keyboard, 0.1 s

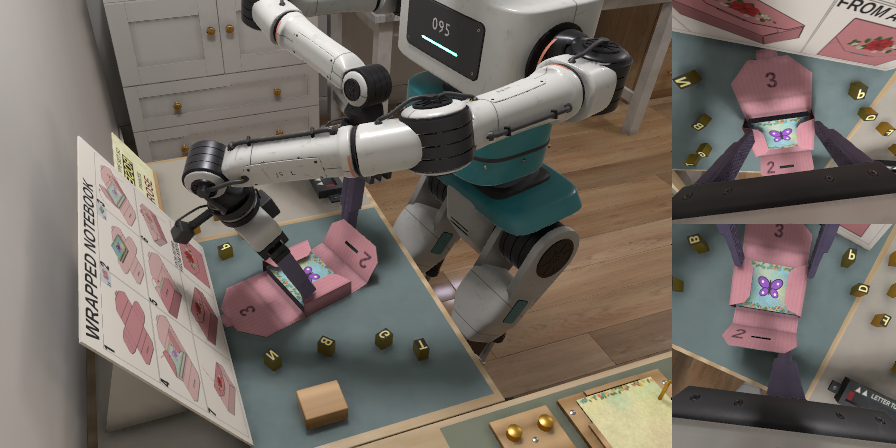R 26 673 861, -10 99 -7, -59 0 81, 0. L -79 675 738, 34 91 24, -59 1 81, 111. Base. Camera 721, 0 62 79, 100 0 0

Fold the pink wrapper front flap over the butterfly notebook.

R> a1
